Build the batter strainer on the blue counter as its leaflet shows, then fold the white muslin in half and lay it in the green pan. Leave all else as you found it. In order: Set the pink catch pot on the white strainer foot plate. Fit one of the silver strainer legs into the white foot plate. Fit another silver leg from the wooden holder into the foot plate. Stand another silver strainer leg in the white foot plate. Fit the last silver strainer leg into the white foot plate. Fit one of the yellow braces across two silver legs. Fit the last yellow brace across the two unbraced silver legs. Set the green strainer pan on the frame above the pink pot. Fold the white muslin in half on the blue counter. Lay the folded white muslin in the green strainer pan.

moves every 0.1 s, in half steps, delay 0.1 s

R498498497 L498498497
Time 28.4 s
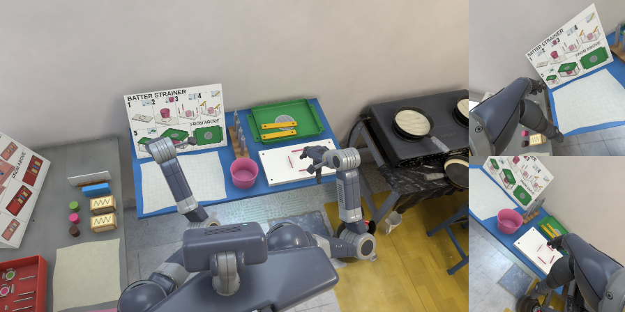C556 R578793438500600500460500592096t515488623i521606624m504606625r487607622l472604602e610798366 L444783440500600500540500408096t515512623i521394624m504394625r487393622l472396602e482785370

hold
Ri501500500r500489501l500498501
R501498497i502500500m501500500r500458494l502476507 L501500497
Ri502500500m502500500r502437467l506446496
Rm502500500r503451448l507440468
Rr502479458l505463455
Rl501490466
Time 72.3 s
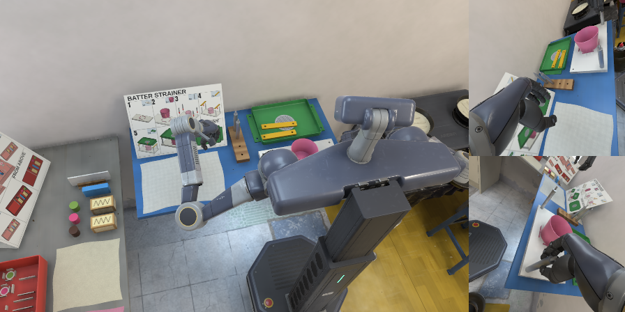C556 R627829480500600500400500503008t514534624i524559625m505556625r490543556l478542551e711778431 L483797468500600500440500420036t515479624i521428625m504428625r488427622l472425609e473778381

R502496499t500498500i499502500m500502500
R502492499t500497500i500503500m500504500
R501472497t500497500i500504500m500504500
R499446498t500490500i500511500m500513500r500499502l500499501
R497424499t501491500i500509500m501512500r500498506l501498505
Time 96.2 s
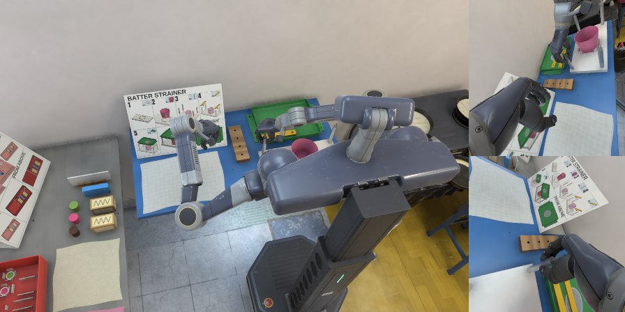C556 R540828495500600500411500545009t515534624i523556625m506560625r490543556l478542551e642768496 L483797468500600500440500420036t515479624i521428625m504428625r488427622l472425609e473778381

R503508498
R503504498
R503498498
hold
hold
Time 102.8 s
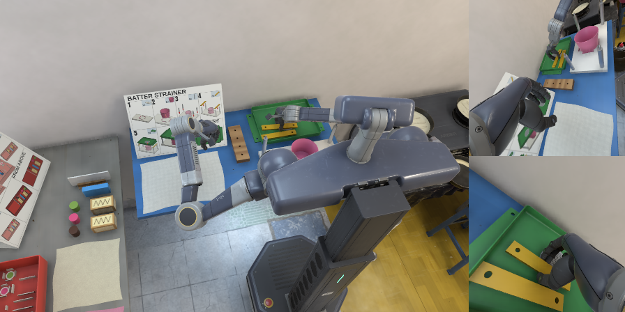C556 R563855541500600501486499599026t514518624i524559625m506559625r490540566l478539560e639780492 L483797468500600500440500420036t515479624i521428625m504428625r488427622l472425609e473778381

Rt501505500i500499500m500498500
Rt501512498i499497498m500495498r500501499l501501498
Rt502519497i499494498m500492497r500500497
Rt502520496i499493497m499492496l501501497
Rt502520496i499492497r500500497
Rm499491496r500500497l500500498
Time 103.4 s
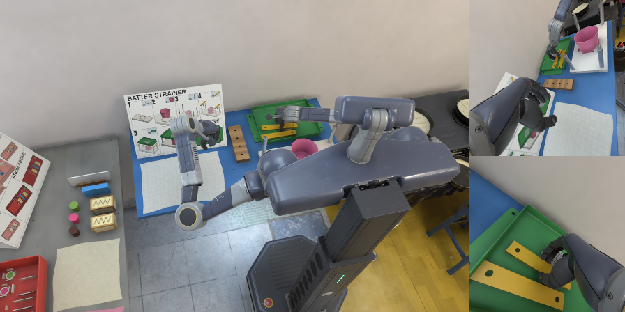C556 R563855541500600500486500599023t514520624i524558625m506558625r490540563l479540557e640780492 L483797468500600500440500420036t515479624i521428625m504428625r488427622l472425609e473778381

Rr500500497l500500498
Rt503520496r500500497l500500498
R504498499
R504476499i498492498m500492497r500501497l500501498
R503446501501498502500
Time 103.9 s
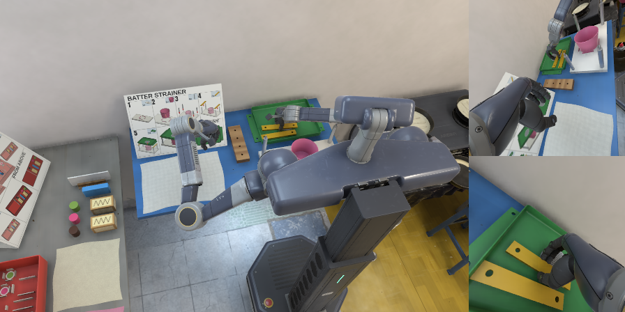C556 R563855541500600500486500599023t514520624i524558625m506558625r490540559l479540554e640780492 L483797468500600500440500420036t515479624i521428625m504428625r488427622l472425609e473778381

R502422499501488502500e525462515
R503414498500478500500t501519496m499491496r500501499l500501498e530454516
R503414498499470498500e532456512
R502418499500464500500e533458509
R502418499500464500500r499501499e532458508
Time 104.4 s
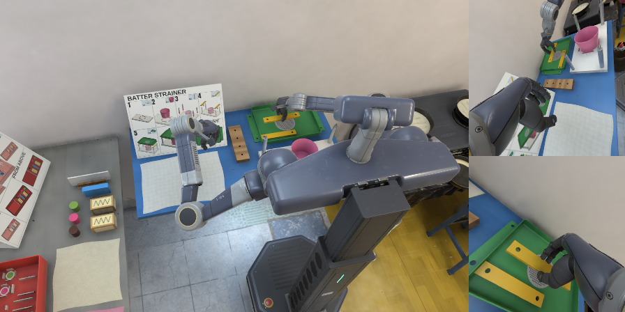C556 R563836541500600500471500596023t515521624i523559626m506558626r490542557l478542551e647770496 L483797468500600500440500420036t515479624i521428625m504428625r488427622l472425609e473778381

R502420499500464500500e532458505
R501420497498462501500
R501422494500464500500
R498436482500464500500
R495452467498464501500
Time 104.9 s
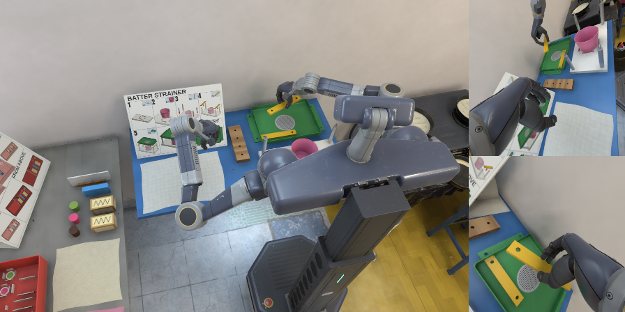C556 R563814541500600501440499580023t514521624i523559626m506558626r490542556l478542551e655759497 L483797468500600500440500420036t515479624i521428625m504428625r488427622l472425609e473778381

R490472449498464501500e513492498
R485488435500464500500e509496499
R482496427500464500500e506504498
R482500423500464500500e502508499
R481500421500462500500e497510499
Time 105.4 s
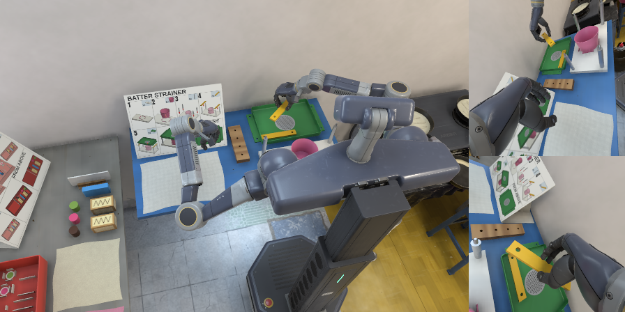C556 R559807527500600500416500554023t514521624i523559626m506558626r490542556l478542551e659757496 L483797468500600500440500420036t515479624i521428625m504428625r488427622l472425609e473779381

R482502420498464501500e497510499
R482500420498464501500
R482502423500464500500
R482502423500464500500
R481500421498464501500e482508502
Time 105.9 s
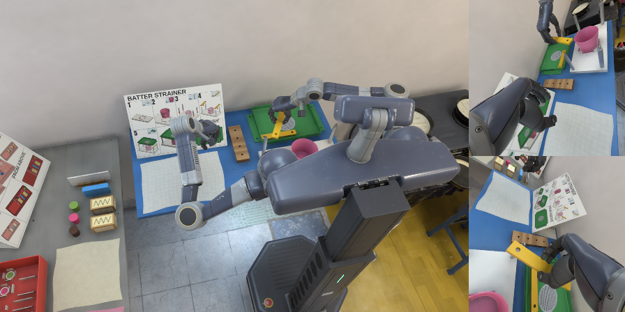C556 R553808505500600501402500522023t514521624i523559626m506558626r490542556l478542551e657760496 L483797468500600500440500420036t515479624i521428625m504428625r488427622l472425609e473778381

R481500421498464501500e473504504
R482500423500464500500e473506504
R483502425500464500500e468510502
R485506431500466500500e469512501
R490522453500478500500e480518499
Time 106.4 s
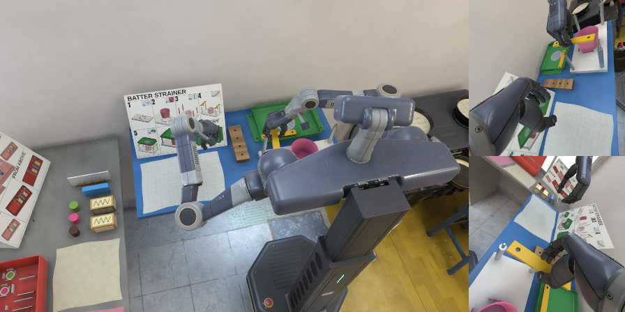C556 R547808484500600500401500487023t514521624i523559626m506558626r490542556l478542551e651762497 L483797468500600500440500420036t515479624i521428625m504428625r488427622l472425609e473778381

R497532478e489516498
R501520494498498501500
R503506498
Rt500519496i499490496m500491496r500501500
hold
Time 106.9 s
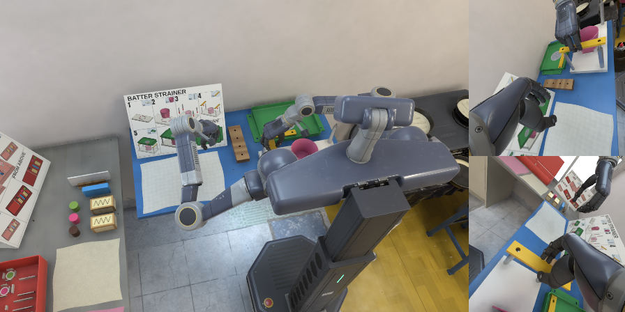C556 R546813478499600500403499477023t514521624i523559626m506558626r490542556l478542551e648765497 L483797468500600500440500420036t515479624i521428625m504428625r488427622l472425609e473778381

hold
R499500498
R496500498500498500500
R495502496497496499500
R495502496t503519496i498492497
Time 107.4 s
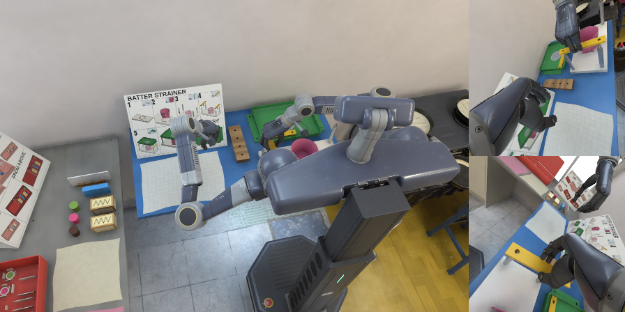C556 R545814478499600500403499476023t512520624i524558625m506558626r490543556l478542551e647765497 L483797468500600500440500420036t515479624i521428625m504428625r488427622l472425609e473778381

R498504497498498501500
R501506497
R502508499
R502510499
R503510498
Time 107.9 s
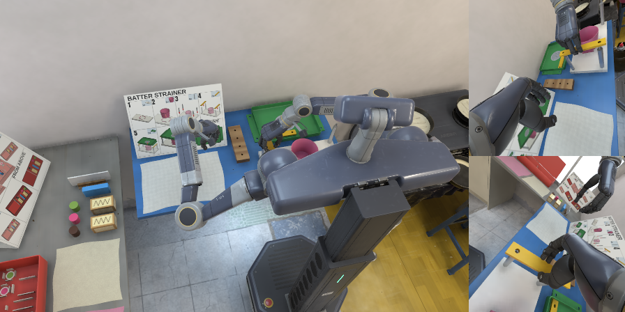C556 R544815477499600498403499474023t513520624i524558625m506558626r490543556l478542551e646767497 L483797468500600500440500420036t515479624i521428625m504428625r488427622l472425609e473778381

R503510498
R502510499t504520496
R502510499
R503498498
hold
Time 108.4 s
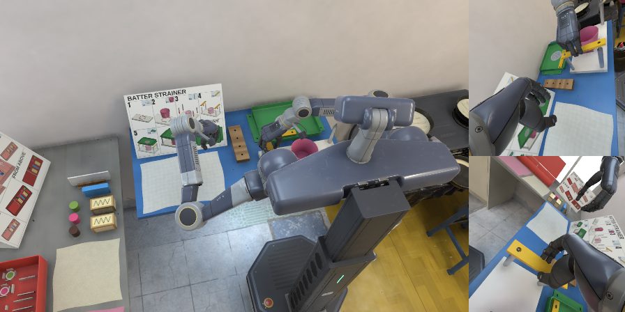C556 R544817477499600498403498475023t514520624i524558625m506558625r490543556l478542551e646768496 L483797468500600500440500420036t515479624i521428625m504428625r488427622l472425609e473778381

hold
hold
hold
hold
R503490498
R502480499
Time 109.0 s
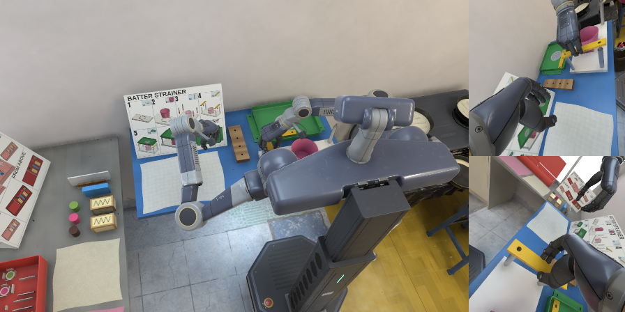C556 R544817477499600498403499475023t514520625i524558625m506558626r490543556l478542551e646768496 L483797468500600500440500420036t515479624i521428625m504428625r488427622l472425609e473778381

R502476499
R503478498
R503486498
R502494499
hold
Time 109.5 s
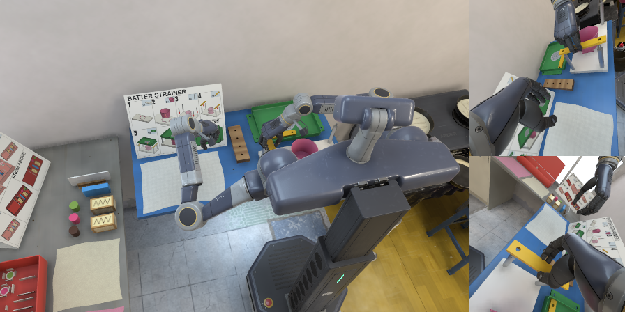C556 R544812477499600498403499475023t515520625i524558625m506558625r490543556l478542551e646766497 L483797468500600500440500420036t515479624i521428625m504428625r488427622l472425609e473778381

hold
hold
R503500498503500501500
R503502498
R502502499504500499500
R502502499504500499500t501519496
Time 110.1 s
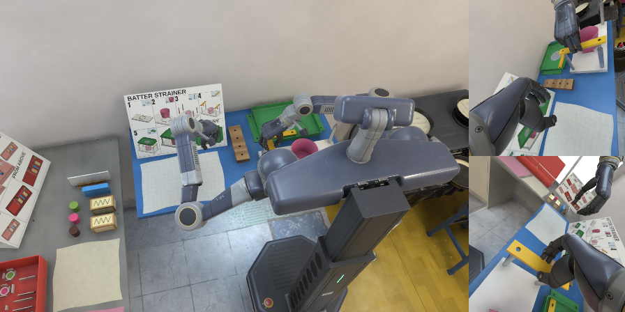C556 R544813477499600499403499475023t515520625i524558625m506558625r490543556l478542551e646766497 L483797468500600500440500420036t515479624i521428625m504428625r488427622l472425609e473778381

R502502496
R502504496503500501500
R502504499504500499500
R503504498504500499500
R503506498
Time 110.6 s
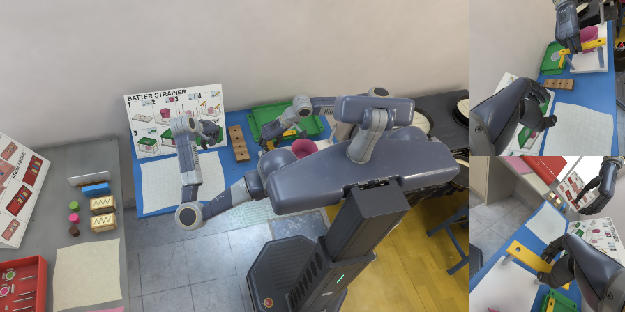C556 R544814477500600503403501475023t514520624i524558625m506558626r490543556l478542551e645766497 L483797468500600500440500420036t515479624i521428625m504428625r488427622l472425609e473778381

R503508498
R502508499
R502508499
R503510498
R503510498e500500500
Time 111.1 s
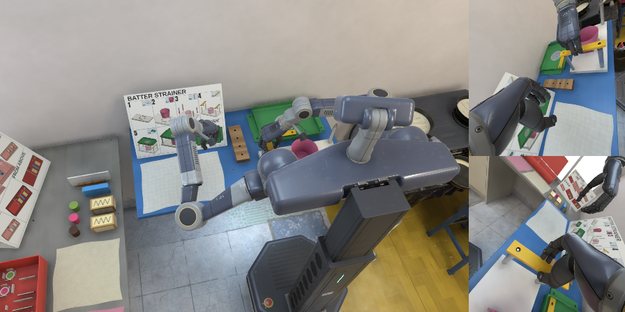C556 R544817477500600504403501474023t514520624i524558625m506558626r490543556l478542551e645767497 L483797468500600500440500420036t515479624i521428625m504428625r488427622l472425609e473778381

R502508499
R502508499
R502510499
R502510499
R503508498
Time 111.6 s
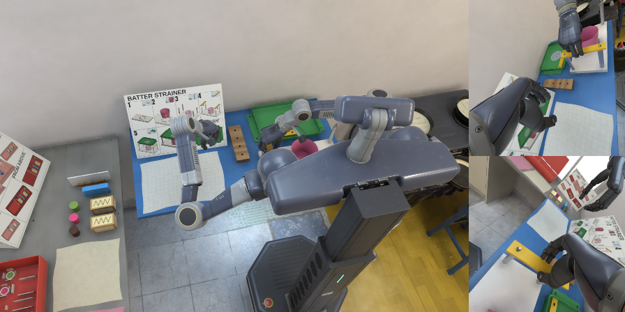C556 R544820477500600504403501474023t514520624i524558625m506558626r490543556l478542551e645767496 L483797468500600500440500420036t515479624i521428625m504428625r488427622l472425609e473778381

R503508498
R502498499
R503498498
hold
hold
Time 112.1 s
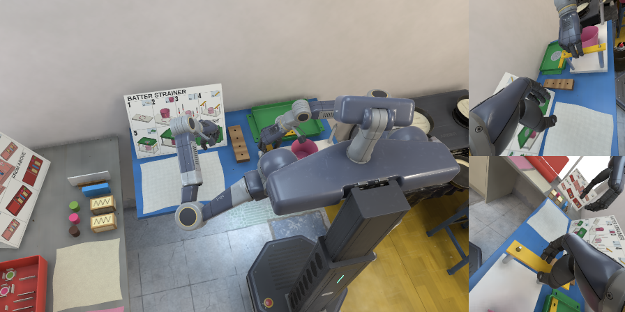C556 R544820477500600504403501474023t514520624i524558625m506558625r490543556l478542551e645768496 L483797468500600500440500420036t515479624i521428625m504428625r488427622l472425609e473779381

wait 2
R503498498t501515497i499494498m500493497
Rt500505499i500498499m500498499
R502496499t500499500i500501500m500501500
R502490499t500498500i500502500m500502500
R502470499t500497500i500503500m500503500
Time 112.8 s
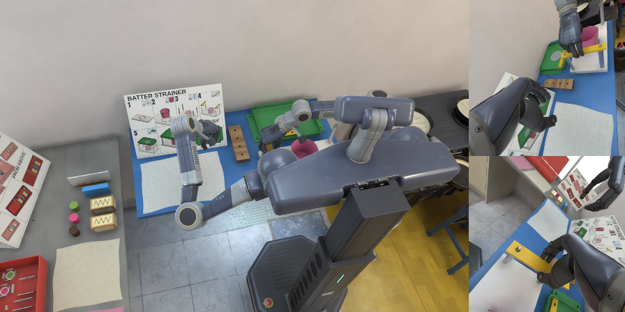C556 R544820477500600504403501474025t514519624i524559625m506559626r490543556l478542551e645768496 L483797468500600500440500420036t515479624i521428625m504428625r488427622l472425609e473778381

R504450502501502502500t500496500i500504500m500504500
R508448516501510502500t501497500i500511500m500512500r500498503l500498504
R514460532501520502500t501502500r500497504l500499503e517476503
R519480545501528502500t501505500r500498506l501498505e526478502
R520496554499534503500t500505500l501500503
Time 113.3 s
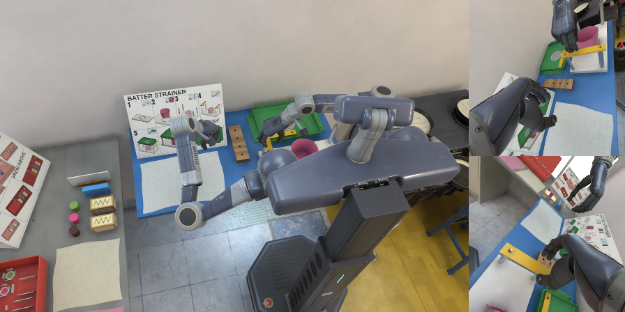C556 R545809481499600504402500482039t515516625i524570625m507570626r490541559l478540554e648763497 L483797468500600500440500420036t515479624i521428625m504428625r488427622l472425609e473778381

R522502558499536503500i500501500l500500503
R522502558501536502500r500500502l500500502
R522502558501536502500t500501500r500500502
R522502558502536503500r500500502l500500501
R522502558502534503500r500500502l501500501e515496497
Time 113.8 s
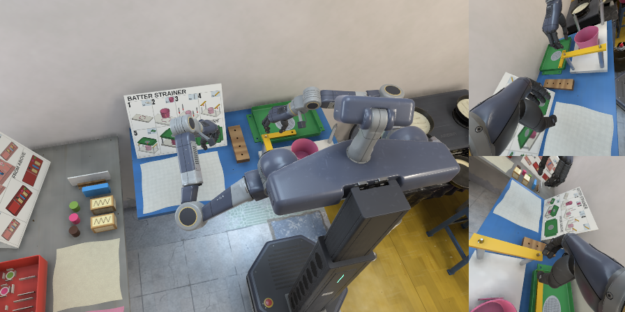C556 R550809497499600505401498516037t515521625i524572625m507573626r490540564l478540558e655762496 L483797468500600500440500420036t515479624i521428625m504428625r488427622l472425609e473779381

R522502558501534502500e513494498
R522500558501536502500e511500498
R522500558501536502500l500499501e506502498
R521502556502536503500e506504498
R521502556502536503500e500500500
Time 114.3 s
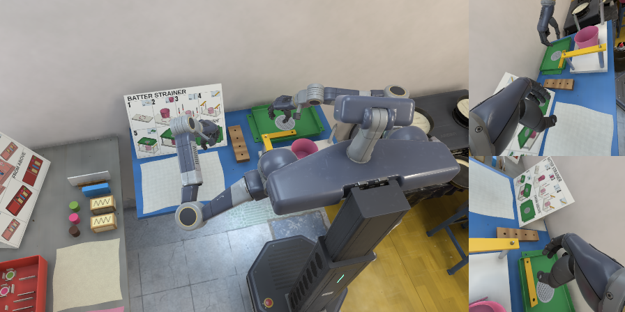C556 R556810514498600506412496548036t515521625i524572625m507573626r490540566l479539559e659762496 L483797468500600500440500420036t515479624i521428625m504428625r488427622l472425609e473778381

R520506551499536503500
R518512548501536502500
R512526535502536503500
R508538526502536503500
R503550515501536502500
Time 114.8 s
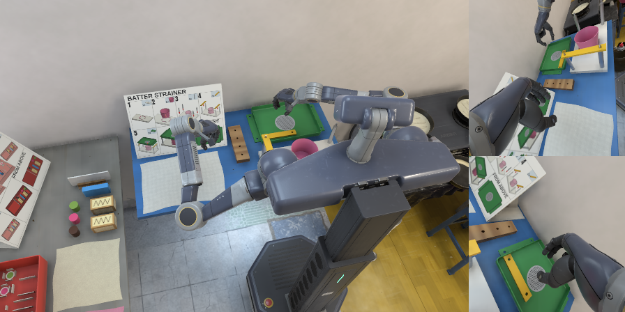C556 R560814528498600507434493575036t515521625i524572625m507573626r490540566l479539560e658764495 L483797468500600500440500420036t515479624i521428625m504428625r488427622l472425609e473779381

R501558509501536502500e469532497
R502560506501534502500e468532495
R500560507501534502500e467536494
R501564504502536503500e463538491
R501564504502532503500
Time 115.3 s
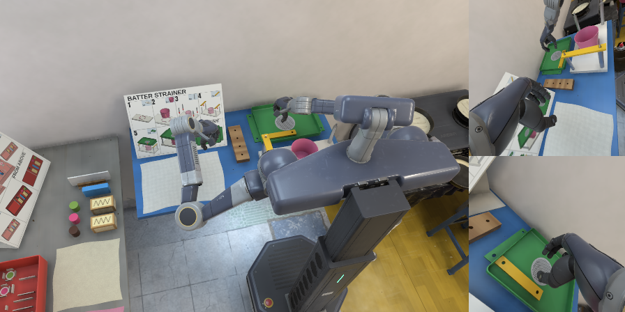C556 R560829531498600508463492593036t515521625i524572625m507573626r490540566l479539560e650774494 L483797468500600500440500420036t515479624i521428625m504428625r488427622l472425609e473779381

R501556502501518502500
R502546499500506500500
R502526499
hold
hold
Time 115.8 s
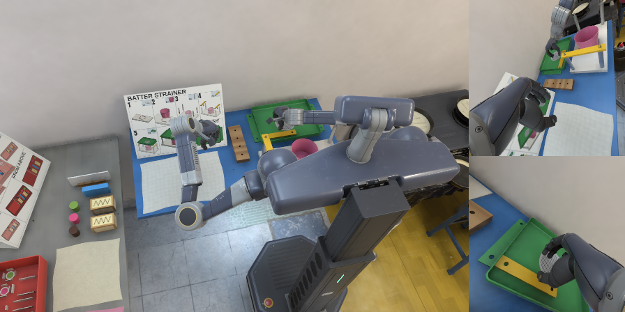C556 R560843532499600509478491597036t515521625i524572625m507573626r490540566l479539560e644781492 L483797468500600500440500420036t515479624i521428625m504428625r488427622l472425609e473779381

hold
R504514485493498500500
R508530473487498499500e502508496
R509538474489498498500e499510496
R505538482492498498500e496512493
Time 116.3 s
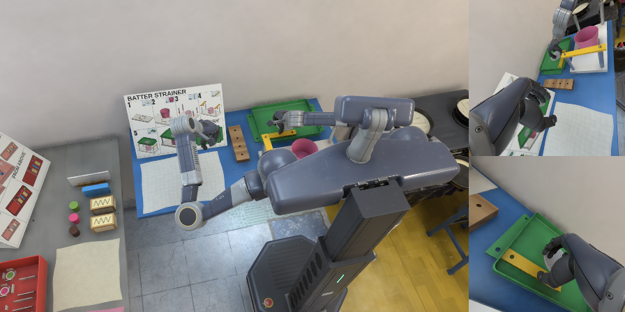C556 R561848529499600503477497597036t515521625i524572625m507573626r490540566l479539560e645782491 L483797468500600500440500420036t515479624i521428625m504428625r488427622l472425609e473779381

R502536489
R502532496
R502518499500500500500
R503506498
hold
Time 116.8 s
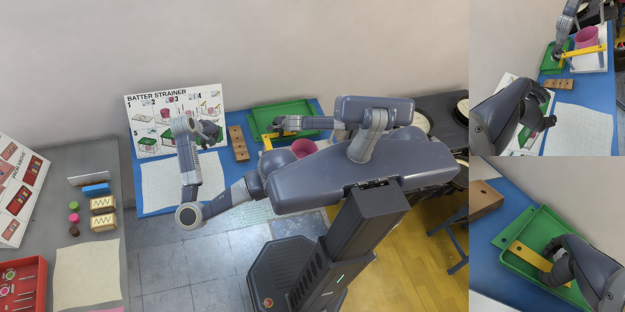C556 R561855527500600500476500597035t515522624i524572625m506573625r490540566l479539560e644786489 L483797468500600500440500420036t515479624i521428625m504428625r488427622l472425609e473778381

hold
Rt500505500i500496500m500495500
hold
Ri500496500m500495500
Rt500506500i500496500m500495500
Ri500496500m500495500
Rt500506500i500495500m500495500
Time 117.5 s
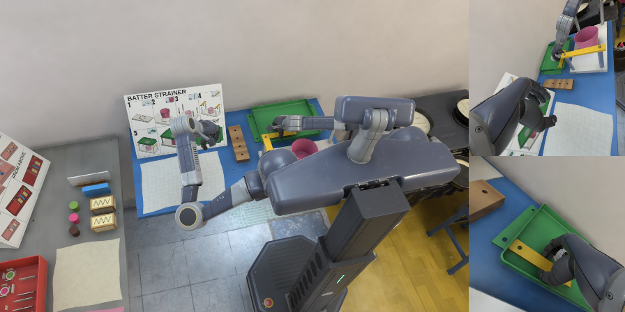C556 R561855526500600500476500597027t515524625i524567625m506567625r490540566l479539560e644786489 L483797468500600500440500420036t515479624i521428625m504428625r488427622l472425609e473778381

Rt501502499i500498500m500500499
Rt501510497i499498499m500497498r500500499l500500499
Rt502517495i499496498m499494497r500500497l501500498
Rt502522494i499493498m499492497l501500497
Rt502519495r500500497
Ri499492498m500491497r500500497l501501497
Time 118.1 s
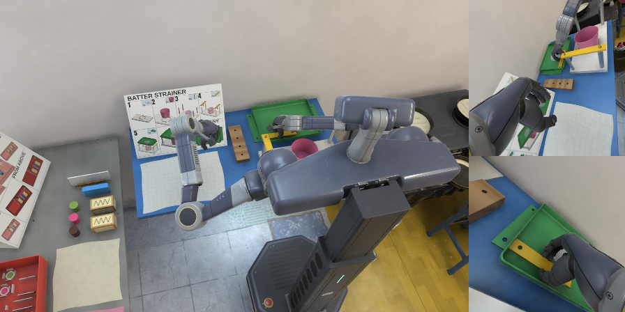C556 R561855527500600500476500597023t515527624i524565625m506565625r490540564l479539558e644786489 L483797468500600500440500420036t515479624i521428625m504428625r488427622l472425609e473778381

Rr500500497
Rr500500497l500500498
Rr500501497l500500498
R503488501
R503464501t501518495r500501498l500501498
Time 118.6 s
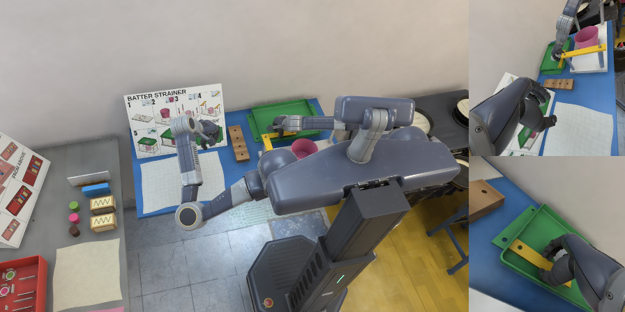C556 R561855527500600500476500597023t515527624i524565625m506564625r490540559l479539554e644786489 L483797468500600500440500420036t515479624i521428625m504428625r488427622l472425609e473778381

R503436501500494500500e513470515
R503418498500486500500e521458520
R502410496500476500500r500501499l500501499e527454518
R503410498500470500500e532454515
R503412501500466500500e531454513
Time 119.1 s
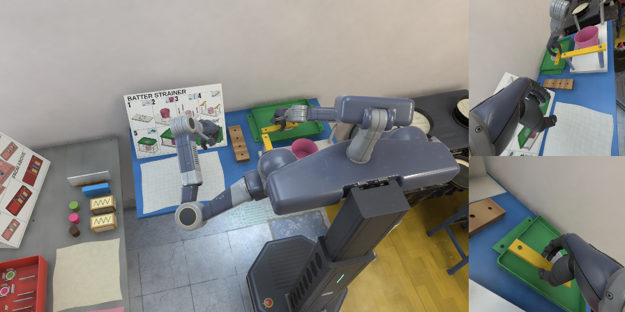C556 R561838527500600500466500594023t515527624i524565625m506565625r490541557l478541552e649778493 L483797468500600500440500420036t515479624i521428625m504428625r488427622l472425609e473778381

R502416499500464500500r499501499l500501499e527454511
R502416499500464500500e527454508
R505418497500466500500e528456505
R516430492498466501500e532466500
R530448484498466501500e546478493
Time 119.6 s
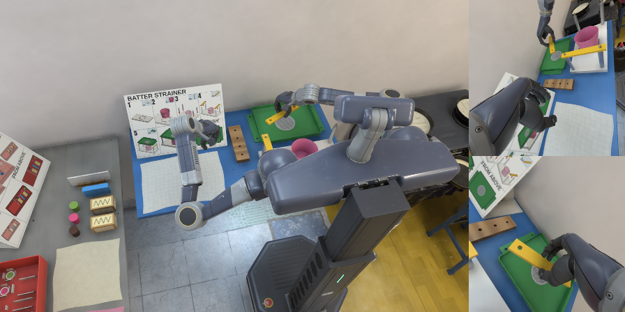C556 R561815527500600500437500578023t514527624i524565625m506565625r490543556l478542551e657765496 L483797468500600500440500420036t515479624i521428625m504428625r488427622l472425609e473778381

R548466477500466500500
R564484469500466500500
R575496464498466501500
R578500462498464501500
R578500462500464500500e572510456
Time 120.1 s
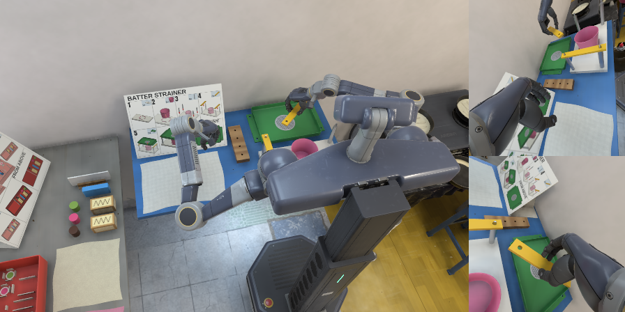C556 R575807520500600500416500554023t514527624i524565625m506565625r490543556l478542551e674763490 L483797468500600500440500420036t515479624i521428625m504428625r488427622l472425609e473778381

R576502463500466500500e565512454
R576502463500466500500e560516450
R578502462499464498500e555516449
R578502462499464498500e547516449
R578502462497466499500e543518446
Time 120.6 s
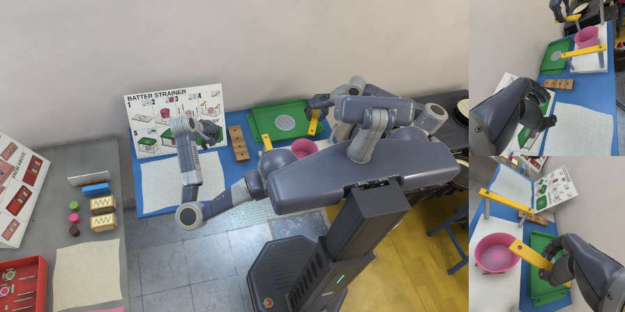C556 R596807510500600501403500523023t514527624i524565625m506565625r490543556l478542551e693767476 L483797468500600500440500420036t515479624i521428625m504428625r488427622l472425609e473779381

R578502462497466499500e539514447
R578502462499464498500e534510450
R576504463499464498500e529508454
R573508465499466498500e524506457
R556518472499474498500
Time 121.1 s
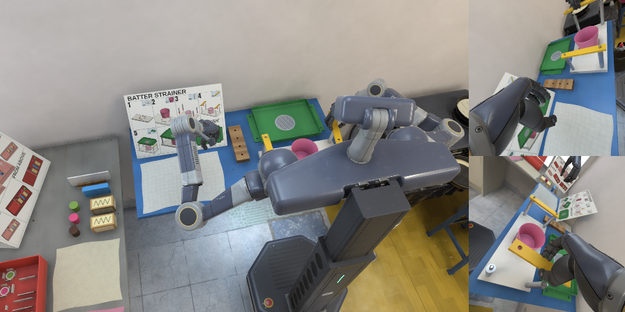C556 R617808500499600501401499489023t514527624i524565625m506565625r490543556l478542551e704771461 L483797468500600500440500420036t515479624i521428625m504428625r488427622l472425609e473779381

R532530483
R513528494499496498500
R503514498
R502502499499500498500
hold
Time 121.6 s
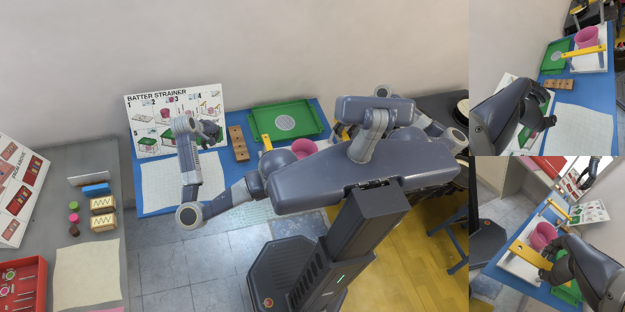C556 R625813496500600500403500477023t514527624i524565625m506565625r490543556l478542551e706774455 L483797468500600500440500420036t515479624i521428625m504428625r488427622l472425609e473778381

hold
R501500497
R499502496499498503500
R499504496
R501506497499498503500
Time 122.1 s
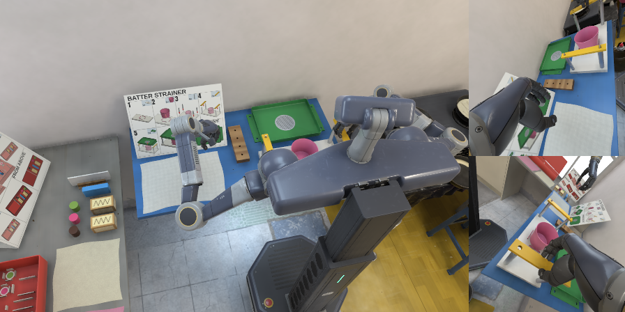C556 R624814496499600499403499476023t514527624i524565625m506565625r490543556l478542551e706775455 L483797468500600500440500420036t515479624i521428625m504428625r488427622l472425609e473778381

R501506497
R501506497500498500500
R501508497
R501510497
R502510499
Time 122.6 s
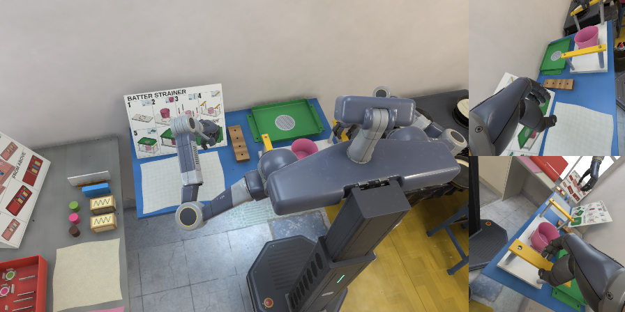C556 R624816495498600499403498475023t514527624i524565625m506565625r490543556l478542551e705776454 L483797468500600500440500420036t515479624i521428625m504428625r488427622l472425609e473778381

R502510499
R502510499
R501508497
R501508497
R501510497
